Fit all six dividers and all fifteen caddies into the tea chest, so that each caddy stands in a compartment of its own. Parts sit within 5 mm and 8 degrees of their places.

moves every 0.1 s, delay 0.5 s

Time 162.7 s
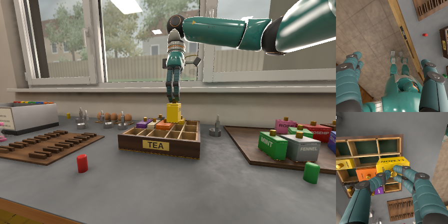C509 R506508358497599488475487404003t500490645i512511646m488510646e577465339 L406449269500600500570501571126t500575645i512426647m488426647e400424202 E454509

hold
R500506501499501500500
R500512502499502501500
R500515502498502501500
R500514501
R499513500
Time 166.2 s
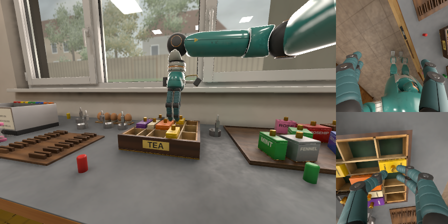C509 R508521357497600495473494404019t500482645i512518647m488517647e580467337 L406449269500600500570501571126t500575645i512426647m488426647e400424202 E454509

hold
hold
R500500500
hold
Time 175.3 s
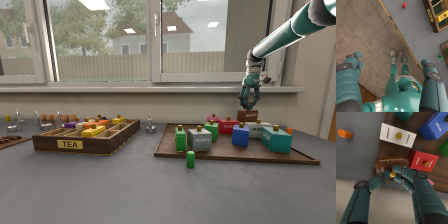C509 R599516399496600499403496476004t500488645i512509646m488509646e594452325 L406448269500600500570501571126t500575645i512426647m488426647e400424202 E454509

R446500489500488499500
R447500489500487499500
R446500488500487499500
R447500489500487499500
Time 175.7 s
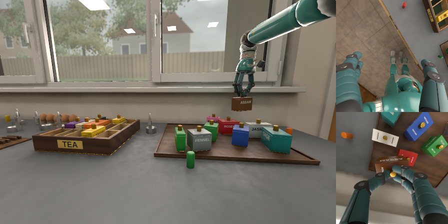C509 R584502396497600500404497472003t500489645i512509646m488509647e596448322 L406449269500600500570501571126t500575645i512426647m488426647e400424202 E454509

R447500489500487500500
R447500489500487500500
R447499489501487499500e478504515
R446499489501487499500
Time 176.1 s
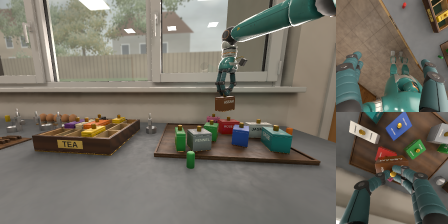C509 R564502392499600500410499457003t500489645i512508646m488509647e594448324 L406449269500600499570501571126t500575645i512426647m488426647e400424202 E454509

R447499489501487500500
R448501488500487500500
R448499489501488500500
R447500489501488499500
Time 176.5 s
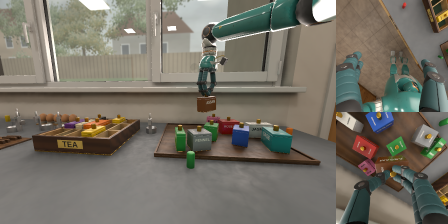C509 R541502388500600500419500441003t500489645i512508646m488509647e588451330 L406449269500600500570501571126t500575645i512426647m488426647e400424202 E454509

R447500489501487499500
R446500489501487500500e459503511
R447499489501487500500e456501508
R447499489501487500500e455500505
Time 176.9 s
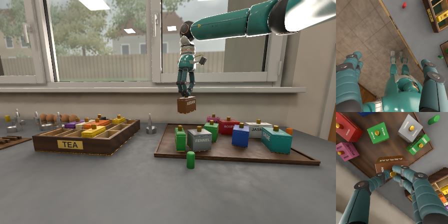C509 R518503383501600501432502426003t500489645i512508646m488509647e576453336 L406449269500600499570501571126t500575645i512426647m488426647e400425202 E454509

R448500489501487500500e453502503
R447499489502488500500
R448500489501489500500
R449500490501490500500
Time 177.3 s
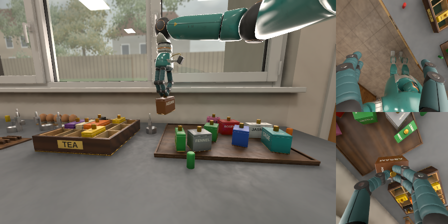C509 R495503379502600503447503415003t500489645i512508646m488509647e560456342 L406449269500600500570501571126t500575645i512426647m488426647e400424202 E454509

R455500491501493500500
R465499492
R480499495
hold
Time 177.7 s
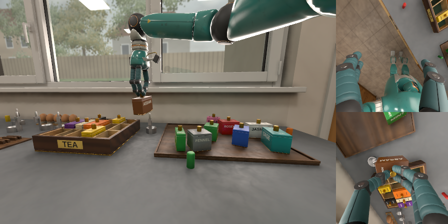C509 R473502374502600504464505407003t500489645i512508646m488509647e540456343 L406449269500600500570501571126t500575645i512426647m488426647e400424202 E454509

hold
hold
B501501501
B507505504
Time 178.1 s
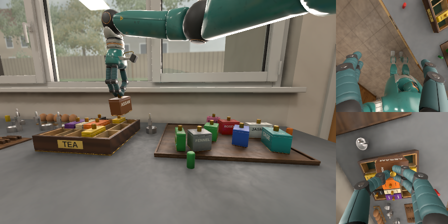C509 R453503370502600505474505404003t500489645i512508646m488509647e521457340 L406449269500600500570501571126t500575645i512426647m488426647e400424202 E454509

B518512511
B531521518
B540527523
B544531526
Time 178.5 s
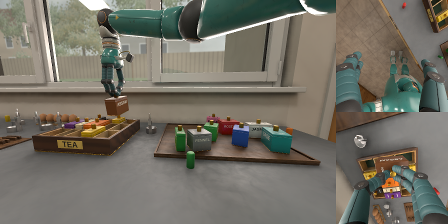C509 R452502370501600506474506404003t500489645i512508646m488509647e519457339 L406449269500600500570501571126t500575645i512426647m488426647e400424202 E454509

B543530526
B538526523
B529519517
B517512510
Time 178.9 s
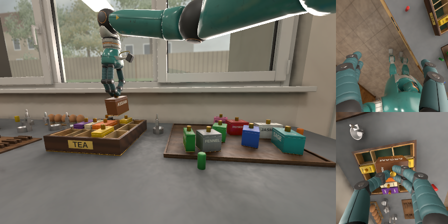C509 R452502370501600506474506404003t500489645i512508646m488509647e519457340 L406448269499600500570501571126t500575645i512426647m488426647e399425202 E454509

hold
hold
hold
hold
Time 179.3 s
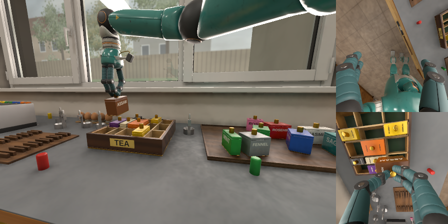C509 R452503370502600506474506404003t500489645i512508646m488509647e518457340 L406449269500600500570500571126t500575645i512426647m488426647e399424202 E454509

hold
hold
R500499500
hold
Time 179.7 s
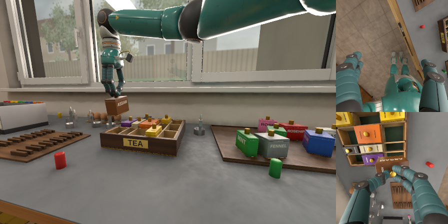C509 R452502370502600506474506404003t500489645i512508646m488509647e520457339 L406449269500600500570500571126t500575645i512426647m488426647e400424202 E454509

hold
hold
R500505500
R500510500
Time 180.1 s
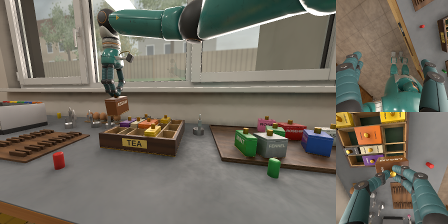C509 R452503370502600505474506404003t500489645i512508646m488509647e520457339 L406449269500600500570500571126t500575645i512426647m488426647e400424202 E454509

R500513501
R500511501
R500507500
R500503500
